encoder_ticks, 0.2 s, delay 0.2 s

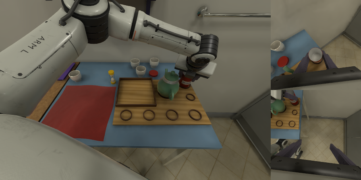R joints 126 77 -96 118 105 -99 26, 395 -339 959, 24 7 -97, 30 -95 0, 128. L joints 107 2 -112 78 76 -61 77, 621 -46 844, 58 -6 -81, -11 -99 0, 54. Torso joints 219. Base. Camera 142 32 1187, 62 27 -74, 41 -91 0
3478,2923,956,3390,3241,927,2340,128,3271,2072,771,2930,2913,1354,2924,54,219,0,0,2048

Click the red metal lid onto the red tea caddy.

3478,2923,956,3390,3241,927,2340,128,3271,2073,773,2929,2915,1353,2922,77,219,0,0,2048
